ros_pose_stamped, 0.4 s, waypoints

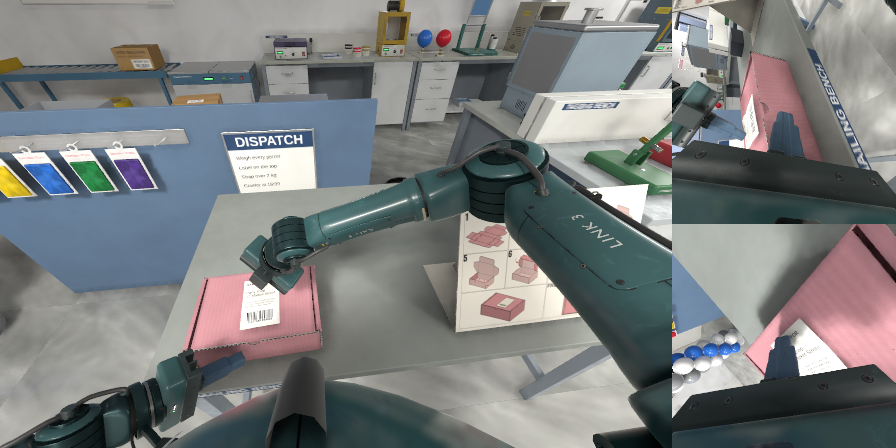R 455 123 898, 28 45 -85, -46 -71 -53, 0. L 304 154 865, 52 -72 -45, -26 36 -89, 0. Base. Head -6 42. Camera 112 -9 1359, 74 -8 -67, -11 -99 0
right_pose: {position: {x: 0.4548, y: 0.1230, z: 0.8978}, orientation: {x: -0.923, y: 0.270, z: -0.077, w: 0.265}}
right_gripper: {position: 0.0000}
left_pose: {position: {x: 0.3035, y: 0.1543, z: 0.8646}, orientation: {x: -0.262, y: 0.809, z: -0.500, w: 0.162}}
left_gripper: {position: 0.0000}
base: {forward: 0.0000, left: 0.0000, turn_left: 0.000}
head: {pan: -0.106, tilt: 0.734}

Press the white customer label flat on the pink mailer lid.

right_pose: {position: {x: 0.4245, y: 0.1209, z: 0.8932}, orientation: {x: -0.924, y: 0.271, z: -0.075, w: 0.261}}
right_gripper: {position: 0.0001}
left_pose: {position: {x: 0.3037, y: 0.1544, z: 0.8646}, orientation: {x: -0.262, y: 0.810, z: -0.500, w: 0.161}}
left_gripper: {position: 0.0003}
